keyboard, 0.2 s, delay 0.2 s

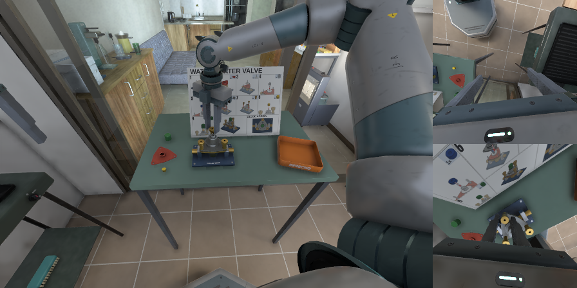R -15 359 485, 0 100 0, 79 0 -61, 32. L -475 232 249, 0 100 0, -93 0 -38, 128. Camera 467, 0 68 74, 100 0 0

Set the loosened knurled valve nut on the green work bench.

R> q24 x27
